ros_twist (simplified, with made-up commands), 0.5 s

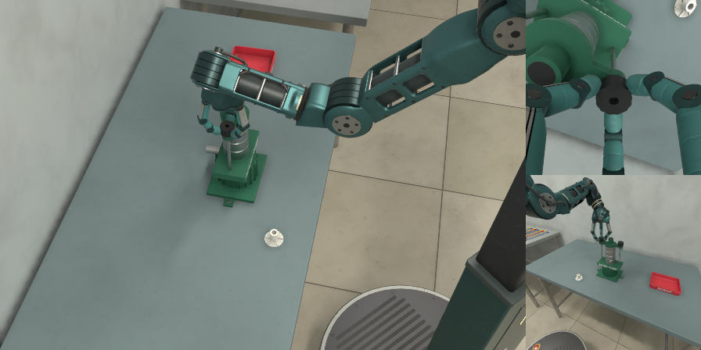R 487 266 253, -1 0 -100, -65 76 0, 27, tips 0 -21 152, 19 11 152, -19 11 152. Base. Camera -356 781 1363, 49 -36 -79, -59 -81 0

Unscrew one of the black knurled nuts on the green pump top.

twist: {linear: {x: -0.001, y: -0.002, z: 0.002}, angular: {x: 0.00, y: 0.00, z: 2.00}}
gripper: {position: 0.010}
thumb: {thumb_x: 0.000, thumb_y: 0.012, thumb_z: -0.007}
index: {index_x: -0.013, index_y: -0.009, index_z: -0.011}
middle: {middle_x: 0.013, middle_y: -0.008, middle_z: -0.011}
cmd_vel: {linear: {x: 0.000, y: 0.000}, angular: {z: 0.000}}
